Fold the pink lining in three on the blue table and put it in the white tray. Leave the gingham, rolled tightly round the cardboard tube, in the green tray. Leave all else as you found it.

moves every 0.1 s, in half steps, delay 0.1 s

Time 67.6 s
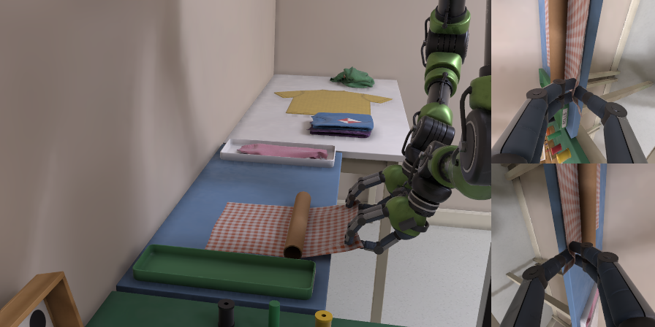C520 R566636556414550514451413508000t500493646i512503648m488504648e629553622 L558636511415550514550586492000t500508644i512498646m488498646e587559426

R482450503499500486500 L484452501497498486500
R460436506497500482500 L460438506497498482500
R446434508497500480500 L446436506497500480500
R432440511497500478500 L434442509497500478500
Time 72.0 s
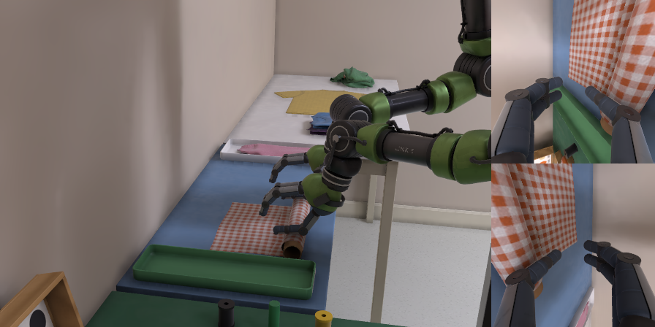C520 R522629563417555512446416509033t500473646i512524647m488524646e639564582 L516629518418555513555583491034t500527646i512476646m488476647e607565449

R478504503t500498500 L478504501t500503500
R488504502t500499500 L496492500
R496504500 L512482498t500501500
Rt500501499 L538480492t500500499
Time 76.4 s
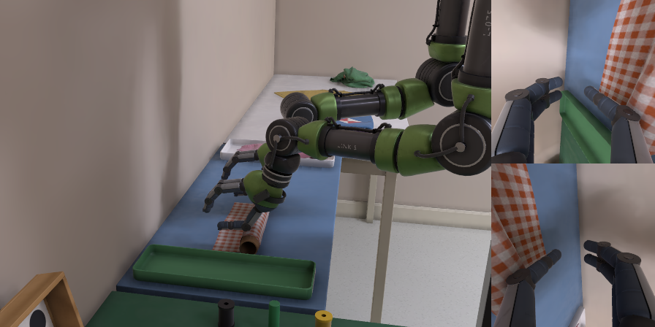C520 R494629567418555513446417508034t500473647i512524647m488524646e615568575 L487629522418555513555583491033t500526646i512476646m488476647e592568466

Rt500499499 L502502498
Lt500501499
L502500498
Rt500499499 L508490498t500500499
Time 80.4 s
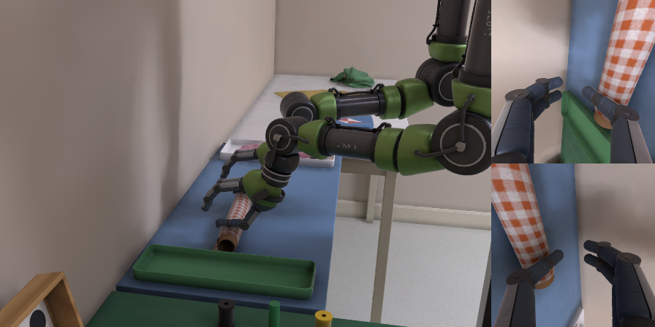C520 R493628568417554513446416508030t500477645i512524647m488524646e613568574 L485629522417554513554584492029t500522645i512476646m488476647e591568467

R399506516t500494501 L398506514t500505501
R420506513 L420506511t500505501
R450504510 L450504508t500505501
R478504505 L478504503
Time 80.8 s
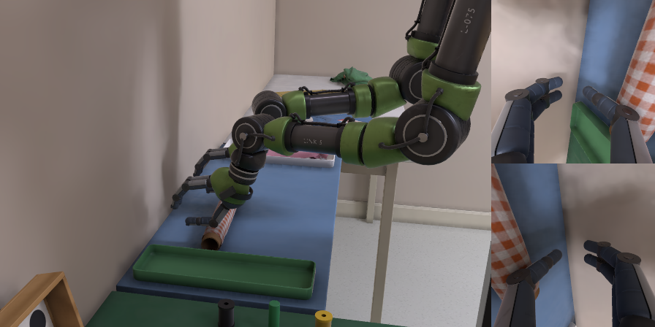C520 R476629570417555513446416508033t500474646i512524647m488524646e597566573 L469629525418555513555583491031t500524646i512476646m488476647e578566475

R494502502 Lt500504500
Rt500498500
Rt500499500
L500502500t500501500
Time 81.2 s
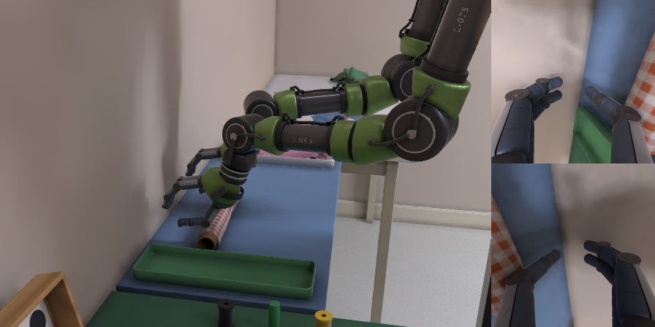C520 R473629571418555513446417508035t500472646i512524647m488524646e594566573 L466629525418555513555583491034t500527646i512476646m488476647e575566476

Rt500500499
R502500502t500501499 L500498500t500506500i500495501m500495500
R512484506 L500482500t500516499i500486500m500487500
R524470511 L500464502500500500500t500518499m500487500
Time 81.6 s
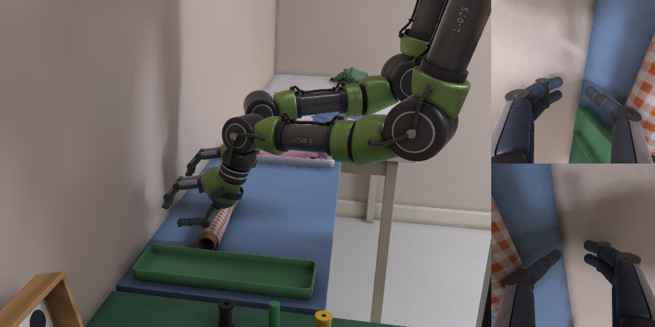C520 R473629571417555513446416509033t500473646i512524647m488524646e594566573 L466629525418555513555583491035t500527646i512476646m488475647e575566476

R553464526 L512460508498500492500t500516499
R580468541t500501500 L528466511497500482500t500503500i500496500
R600476552 L551482516495498470500t500496500
R604478556 L563494520494498462500
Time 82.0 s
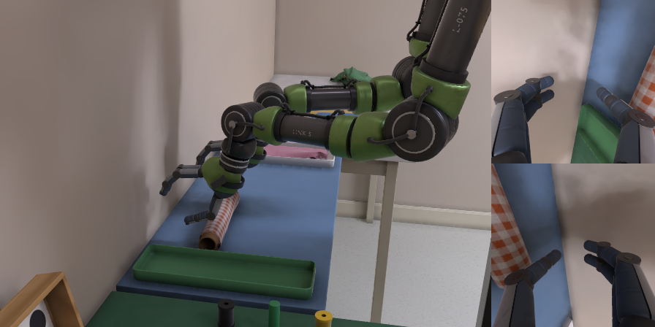C520 R481624574417555513446416508033t500473645i512524647m488524646e603567574 L467624526420559513558581490065t500545645i512463646m488463647e575566476

R606480558t500501500 L563502526494500458500
R604478558 L557508528494500458500
R602478560 L549512528494500456500
R596478556 L543512530494500456500
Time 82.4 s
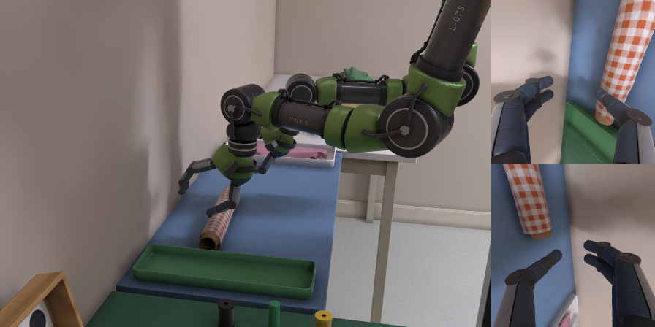C520 R499620584417555513446416508032t500475645i512524647m488524646e622567574 L478624530436576510575565488060t500539645i512462647m488463647e573565479

R570484539 L537514533494500456500
L533514533492500456500
L531516533492500456500
L529514531494500458500
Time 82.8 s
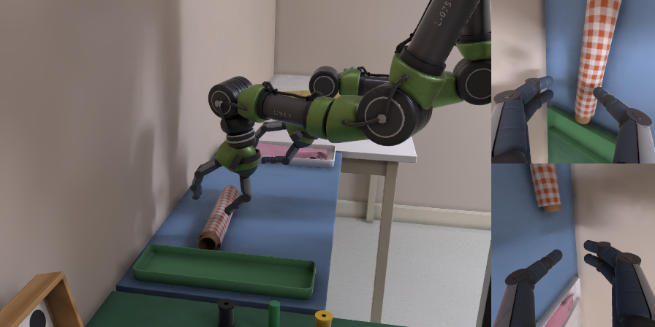C520 R512617592417554512446416508032t500475645i512524647m488524646e633565571 L486627536458590507589543486060t500539645i512462647m488463647e564561485

R500500500 L521510521497500470500
hold
hold
L504498498
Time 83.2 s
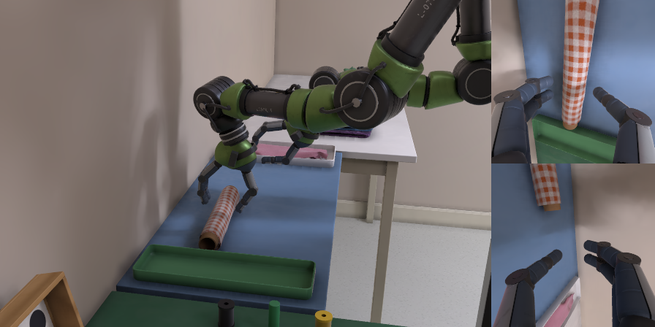C520 R512617592417554513446416508032t500475645i512524647m488524646e633565571 L490629540476597504596524485060t500539645i512462647m488463647e556557491

hold
L500502498
L494522498500498496500
L488544498500498494500
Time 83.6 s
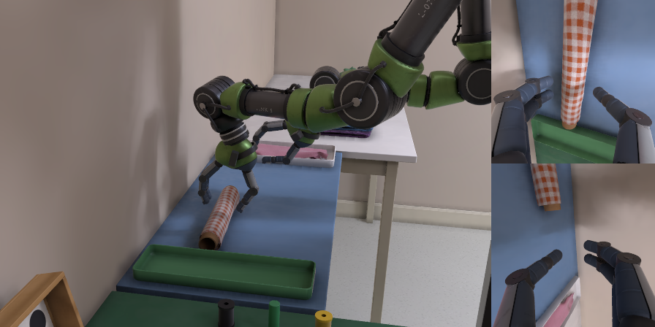C520 R512617592417554513446416508032t500475645i512524647m488524646e633565571 L490629540476597504596524485060t500539645i512462647m488463647e556557491

L486554499500498494500
L490550500
L494532500
hold
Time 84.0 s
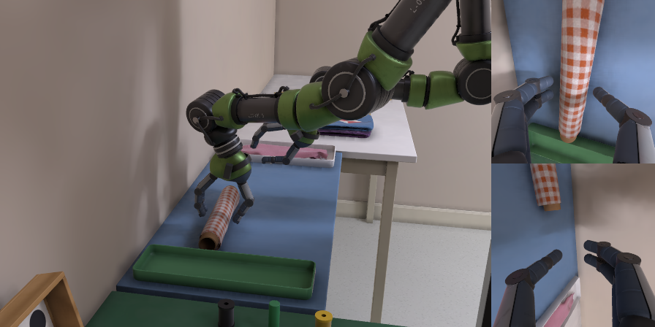C520 R512617592417554513446416508032t500475645i512524647m488524646e633565571 L488637540480598503597521486060t500539645i512462647m488463647e551553494

hold
hold
hold
Lt500496500i500504500m500504500
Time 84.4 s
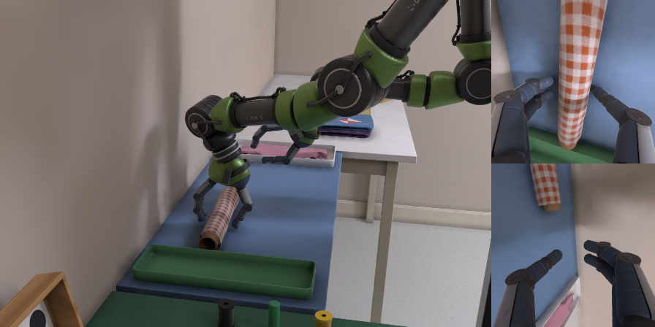C520 R512617592417554513446416508032t500475645i512524647m488524646e633565571 L487639540479598503597521486060t500539645i512462647m488463647e549553495

Lt500495500i500505500m500505500
Li500505500
Lt500495500i500505500m500505500
Lt500495500i500505500m500505500
